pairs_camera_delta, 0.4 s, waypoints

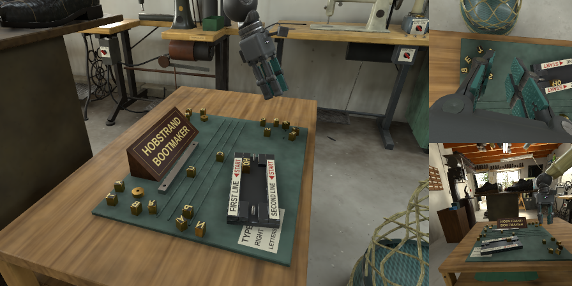R 161 -145 787, 42 88 21, -53 43 -74, 29. Base. Camera 432, 0 -86 -50

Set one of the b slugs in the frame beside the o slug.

position x=+29 y=+21 z=+90 rotation rx=+0.3 ry=-18.5 rz=-11.4 | base forward=+0 left=+0 turn_left=+0.0
